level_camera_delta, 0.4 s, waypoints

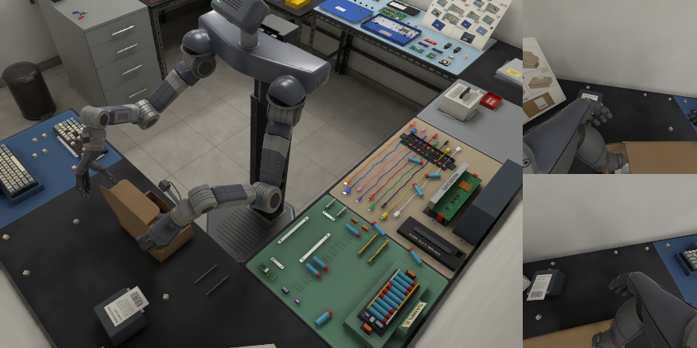R -502 1047 844, 48 76 -43, -87 36 -33, 85, tips 15 -3 124, 21 97 125, 4 97 125, -13 98 122, -28 98 106. L -313 1049 691, -54 70 46, 48 -20 86, 67, tips 15 -6 125, 21 -88 126, 4 -88 126, -13 -89 122, -27 -90 109. Base. Camera 2075, 2 75 66, 100 -3 0

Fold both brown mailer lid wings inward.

R500500500500500500499t500500500i500500500m500500500r500500500l500500500 L490502499508483483515t500508500i500491500m500492500r500492500l500493497 B500500500
